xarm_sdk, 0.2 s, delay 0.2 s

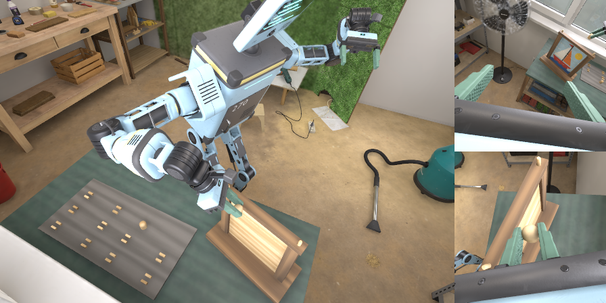R 466 -445 355, 51 39 -77, 61 -80 0, 24. L 420 243 526, 54 -69 -48, -77 -64 5, 110. Base. Camera 688 -727 930, -49 51 -71, 70 71 3
right.set_servo_cartesian([465.8, -445.3, 354.8, 179.7, -39.8, 37.5])
right.set_gripper_position(186)
left.set_servo_cartesian([419.8, 243.2, 526.0, 174.4, -61.0, -45.6])
left.set_gripper_position(850)
base.move(0.0, 0.0, 0.0)

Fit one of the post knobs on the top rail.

right.set_servo_cartesian([562.6, -418.1, 368.2, 179.5, -40.0, 37.5])
right.set_gripper_position(4)
left.set_servo_cartesian([420.0, 243.3, 525.9, 174.3, -61.1, -45.5])
base.move(0.0, 0.1, 0.0)
